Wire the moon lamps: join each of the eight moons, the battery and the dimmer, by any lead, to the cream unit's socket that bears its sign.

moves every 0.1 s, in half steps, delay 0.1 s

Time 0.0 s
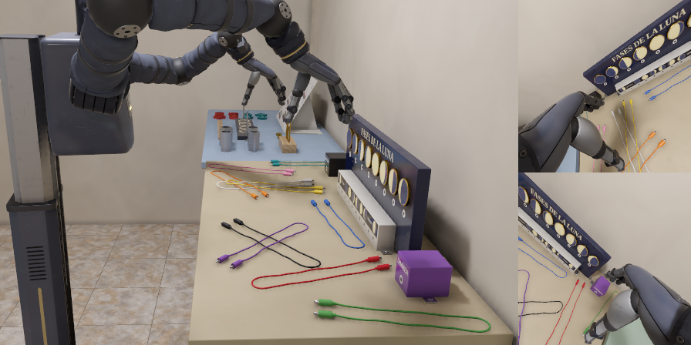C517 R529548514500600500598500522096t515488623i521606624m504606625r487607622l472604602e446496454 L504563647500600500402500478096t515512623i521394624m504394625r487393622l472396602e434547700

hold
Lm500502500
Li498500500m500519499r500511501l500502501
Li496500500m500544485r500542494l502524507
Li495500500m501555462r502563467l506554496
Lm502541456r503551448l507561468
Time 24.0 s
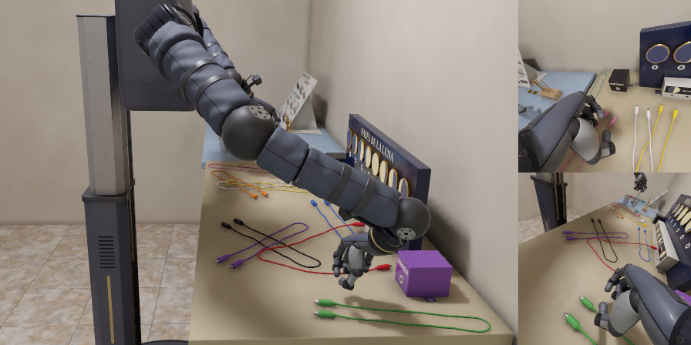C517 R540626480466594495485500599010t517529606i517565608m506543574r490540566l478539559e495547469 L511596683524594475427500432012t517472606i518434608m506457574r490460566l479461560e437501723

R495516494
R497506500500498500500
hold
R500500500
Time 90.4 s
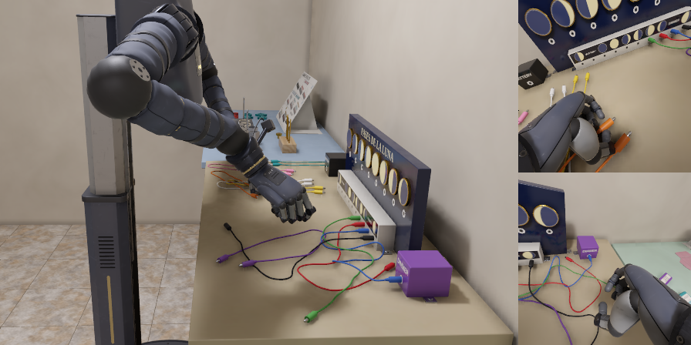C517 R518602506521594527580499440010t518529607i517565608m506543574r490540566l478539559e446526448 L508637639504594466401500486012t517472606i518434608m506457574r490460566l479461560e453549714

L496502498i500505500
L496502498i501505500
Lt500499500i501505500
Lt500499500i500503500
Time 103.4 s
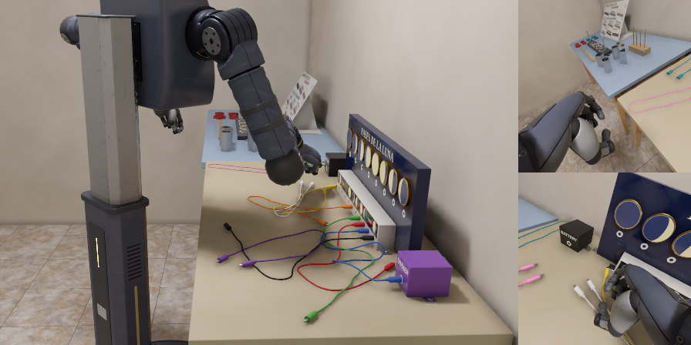C517 R541623654492594533598500522010t518529607i517565608m506543574r490540566l478539559e517585551 L433602701534594497490500401009t517470606i518435608m506457574r490460566l479461560e348516698

R528524521e506498521
R511524512
R503516506
hold
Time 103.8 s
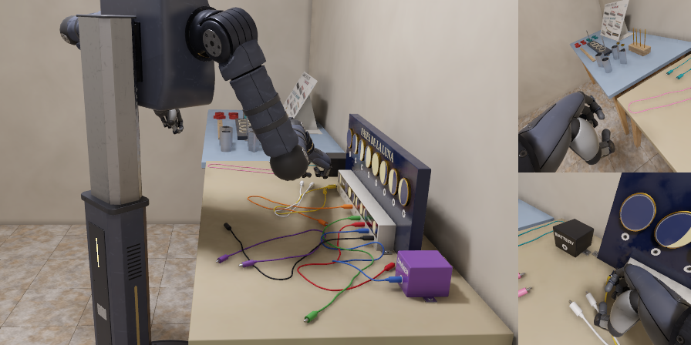C517 R548628659492594533598501522010t518529607i517565608m506543574r490540566l478539559e519584556 L433602701534594496490500401009t517470606i518435608m506457574r490460566l479461560e348516698

R499500499
hold
R500500500t500499500i500501500
R497508508
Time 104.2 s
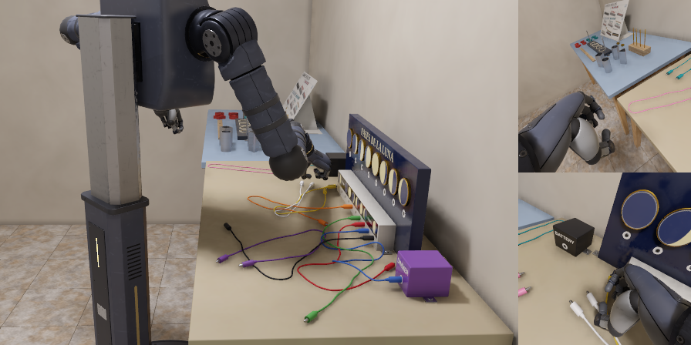C517 R548629659492594533598500522010t518529607i517565608m506543574r490540566l478539559e519585556 L433602701534594496490500401009t517470606i518435608m506457574r490460566l479461560e348516698

R495516515501502499500
R495522518
R495526518
R497524514
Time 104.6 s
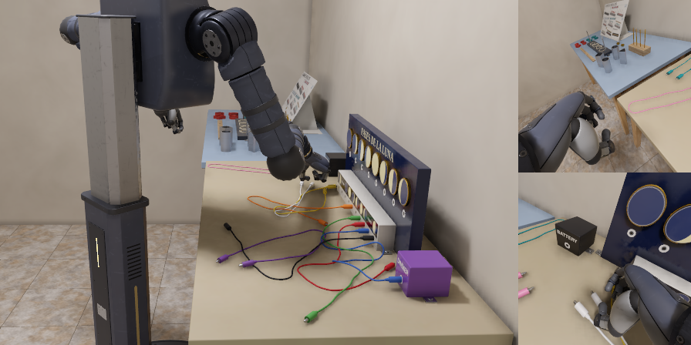C517 R547632662493594534598500521011t517528606i517566608m506543574r490540566l478539559e517585559 L433602701534594496490500401009t517470606i518435608m506457574r490460566l479461560e348516698

R498520507
R500516503
R500510503
hold
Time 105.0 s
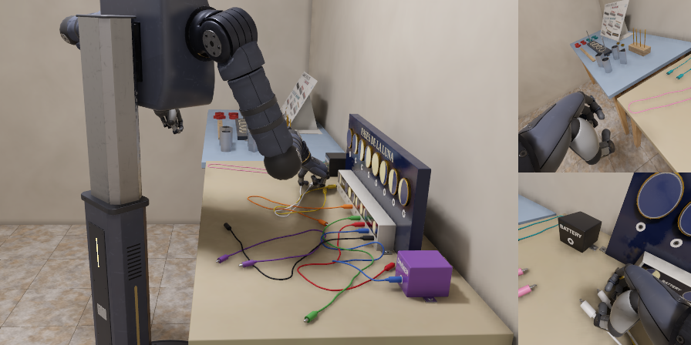C517 R547636664493594534598500521011t517528607i517566608m506543574r490540566l478539559e515586562 L433602701534594496490500401009t517470606i518435608m506457574r490460566l479461560e348516698

R500502500
hold
hold
hold
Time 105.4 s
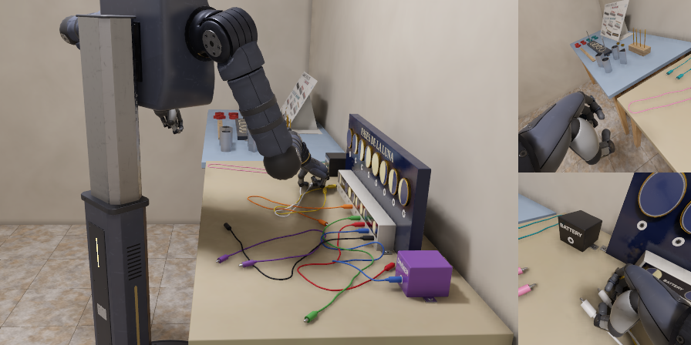C517 R547637664493594534598500521012t517528606i517566608m506543574r490540566l478539559e515586562 L433602701534594496490500401009t517470606i518435608m506457574r490460566l479461560e348516698

Rt500499500
Rt500505500i500495500
hold
R497500500500502500500i501495500
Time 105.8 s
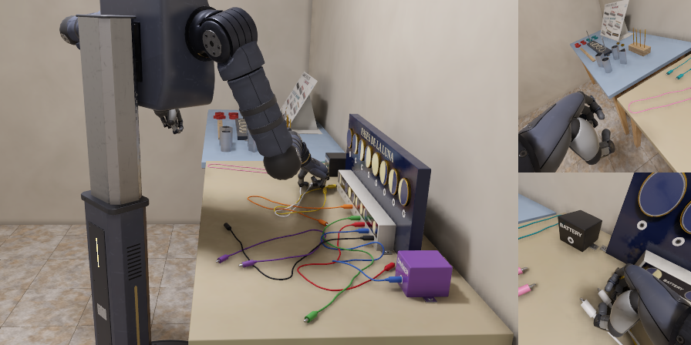C517 R547637664493594534598500521011t517529606i517565608m506543574r490540566l478539559e515586562 L433602701534594496490500401009t517470606i518435608m506457574r490460566l479461560e348516698

Ri501495500
Ri501495500
R500502500t500500498i500497498
Rt501512493i502487492m500500498r500501498l501501498
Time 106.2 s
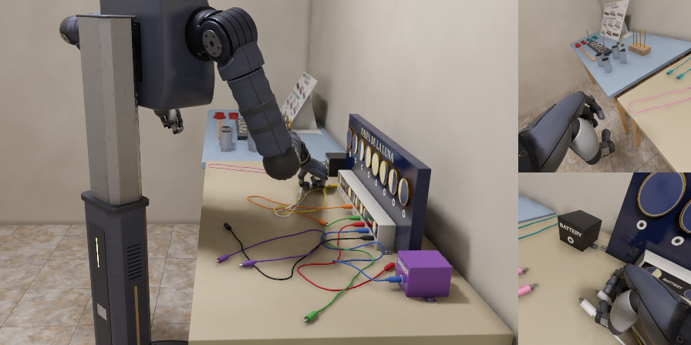C517 R547637664493594534598500520004t517532607i518559608m506543574r490540566l478539559e515586562 L433602701534594496490500401009t517470606i518435608m506457574r490460566l479461560e348516698

Rt503522487i504480486m500500497r500500497
R500494500t504525486i505478485m500500497l501501497
R501482499t504524485m500500497r500500497
R500470489t504525484i505478484m500500497r500500497l500500498
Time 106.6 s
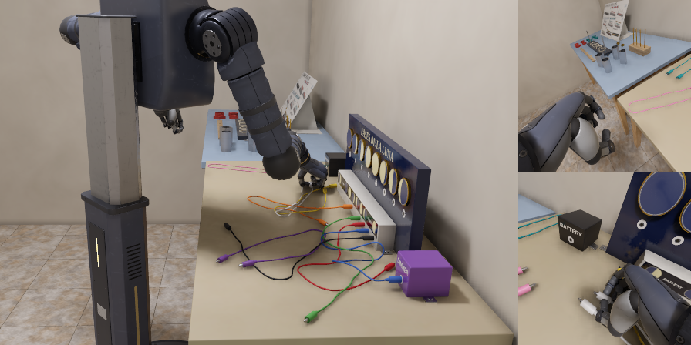C517 R547637664493594534598500520001t517534606i519557607m506543571r491540564l479540557e515586562 L433602701534594496490500401009t517470606i518435608m506457574r490460566l479461560e348516698

R499462470500502500500i505478483m500500497l500500498e514496471
R497464445500506500500t503524483m500500497r500500497l500500498
R497474421499514501500
R494486404499524501500m500500497r499500497l500501498
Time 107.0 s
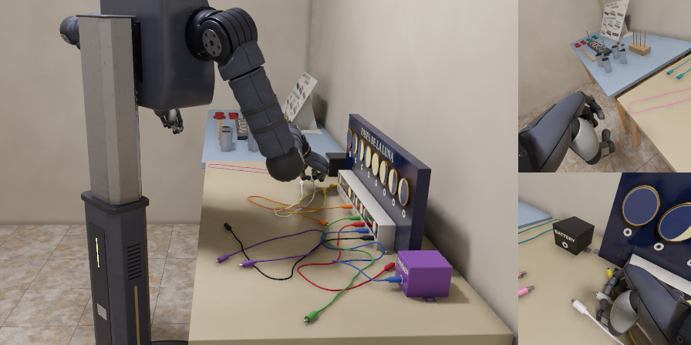C517 R546630657494594534598500518000t517535607i519557608m506543567r491540560l479540554e517586555 L433602701534594496490500401009t517470606i518435608m506457574r490460566l479461560e348516698

R495494395499536501500
R495500395499548501500e459506442
R493502399499560501500m500501498r500501499l500501498e450510462
R494502409500568503500e443514483
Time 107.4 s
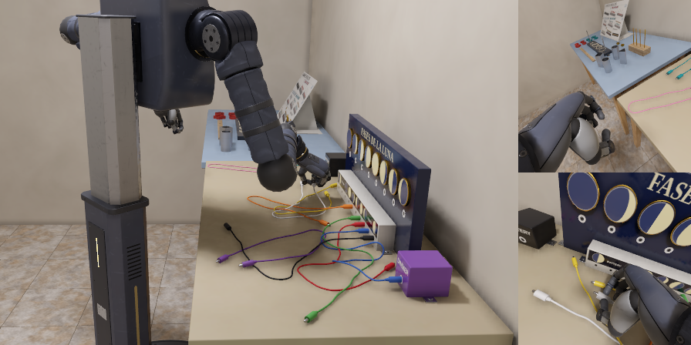C517 R546628635502594534600501492000t517535607i519557608m506543564r490540558l478541552e510587540 L433602701534594496490500401009t517470606i518435608m506457574r490460566l479461560e348516698

R494502421498570504500e442516502
R495502431498570504500t504524482m500501499r500501499e447516517
R495502436500570503500e450516525
R496500440500570503500e452514531
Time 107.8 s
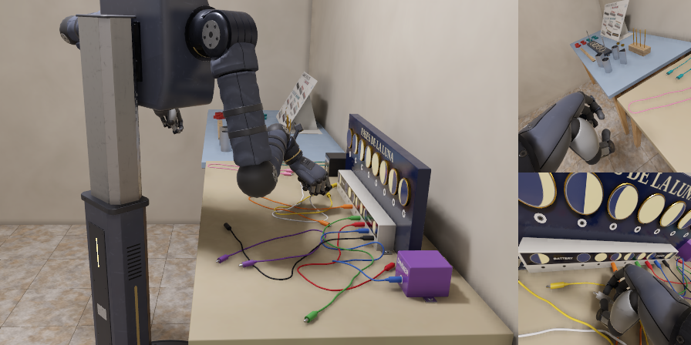C517 R545628617516594529582504444000t517535607i519557608m506544563r490541557l478542551e498590539 L433602701534594497490500401009t517470606i518435608m506457574r490460566l479461560e348516698

R496502440500570503500r500502499e456512535
R499504443500570503500e465510536
R503506445500566503500e472506535
R509508451501558501500e476504533
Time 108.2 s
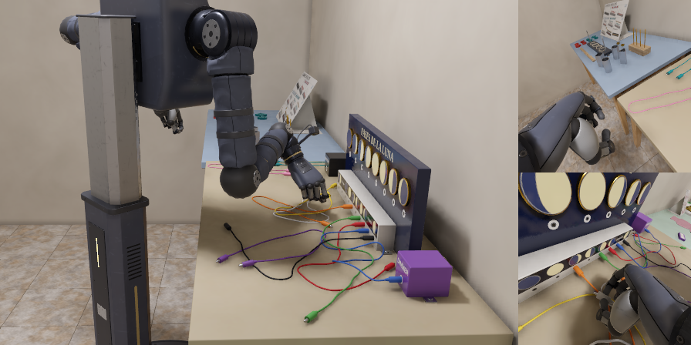C517 R545628603527595518542505410001t518535607i519557608m506545562r490543556l478542551e489592545 L433602701534594496490500401009t517470606i518435608m506457574r490460566l479461560e348516698

R514512459501548501500e478504535
R519514471501534501500e486504532
R522514485500520500500
R519510496500510500500
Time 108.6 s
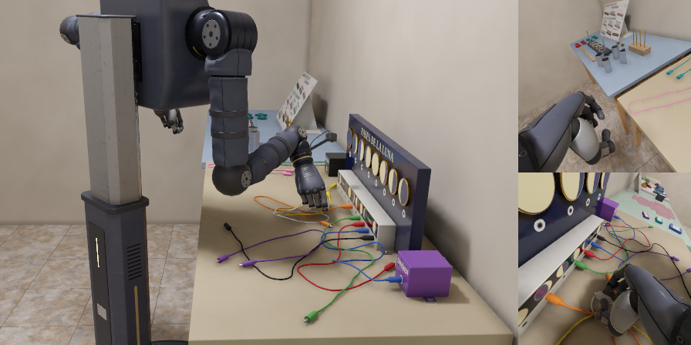C517 R548630594530595509507507401001t518535607i519557608m506545562r490543556l478542551e484593552 L433602701534594496490500401009t517470606i518435608m506457574r490460566l479461560e348516698

hold
R503502500
hold
hold
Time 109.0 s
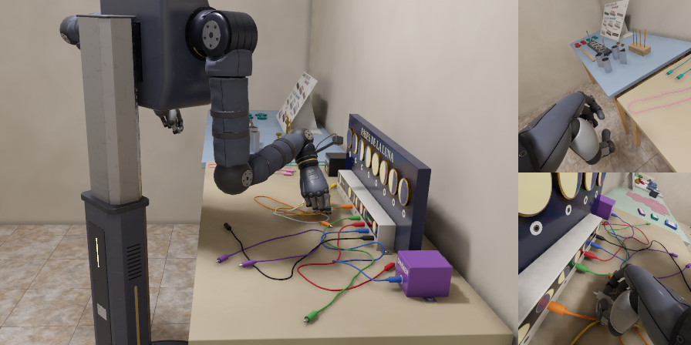C517 R550632593531595508502507400001t517535607i519557608m506545562r490543556l478542551e485593554 L433602701534594496490500401009t517470606i518435608m506457574r490460566l479461560e348516698

R513504499499496499500
R524508499499492499500
R535508500500490500500
R538508500500490500500
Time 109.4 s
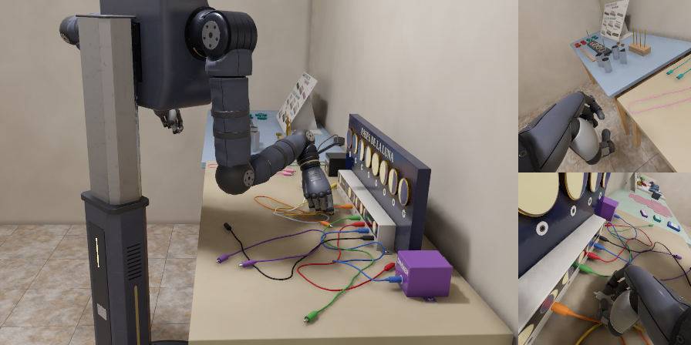C517 R553633593531595508506506400001t517535607i519557608m506545562r490543556l478542551e487593553 L433602701534594496490500401009t517470606i518435608m506457574r490460566l479461560e348516698

R538506500500492497500
R534504501501494499500
R527500502
R520500501
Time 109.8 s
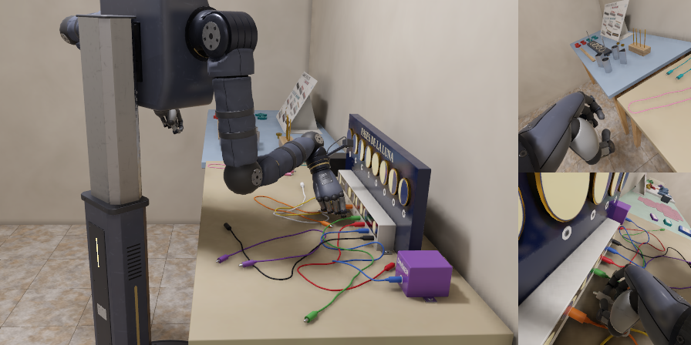C517 R561634593531595510512507401001t517535607i519557608m506545562r490543556l478542551e492593553 L433602701534594496490500401009t517470606i518435608m506457574r490460566l479461560e348516698

R516500499
R511498500499502499500
R511498500500508500500
R511500500500514500500
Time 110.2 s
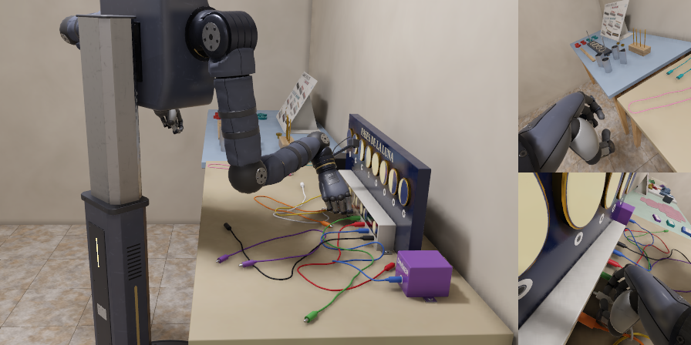C517 R565634593531594510511507401001t517535607i519557608m506545562r490543556l478542551e494592554 L433602701534594496490500401009t517470606i518435608m506457574r490460566l479461560e348516698

R514498503499522501500
R520498503499526501500
R524498502500520500500
R527498499500512500500
